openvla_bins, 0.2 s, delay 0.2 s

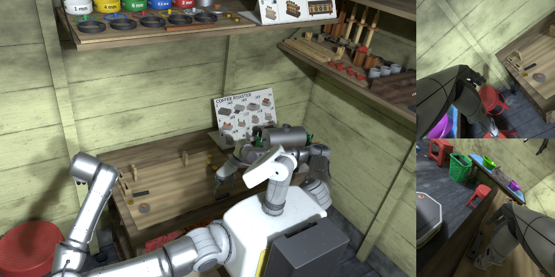R 75 250 1638, -7 81 58, -85 26 -47, 59, tips 10 0 134, 16 104 136, 7 47 80, -11 44 71. L -423 190 1211, -7 82 58, 49 53 -69, 104, tips 9 10 133, 25 -112 135, 7 -113 135, -11 -113 131. Base. Camera 1202, 7 -81 -58

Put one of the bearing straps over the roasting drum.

128 128 128 128 128 128 147 128 128 128 128 128 128 128 128 128 128 128 128 128 128 128 128 128 128 255 128 128 128 128 128 128 128 128 128 128 128 128 128 128 128
